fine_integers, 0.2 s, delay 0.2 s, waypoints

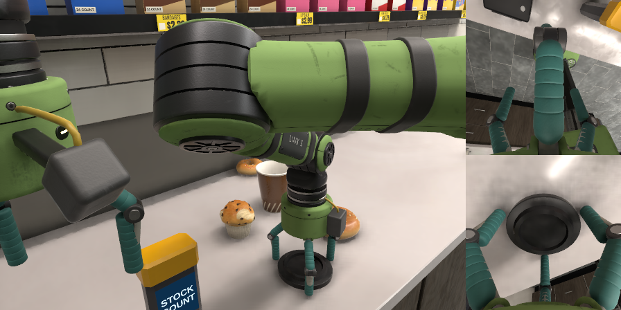R 274 -383 3, 0 1 -100, -84 -55 0, 102. L 474 -61 242, 0 0 -100, 0 -100 0, 102. Camera 311 92 406, 16 -92 -35, -99 -15 -6
27366,-38302,261,-27582,14886,96,10200,47358,-6081,24234,31411,23,4,10200

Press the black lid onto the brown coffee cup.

27342,-38362,146,-27553,15040,-50,8845,47341,-6069,24245,31411,21,8,10200
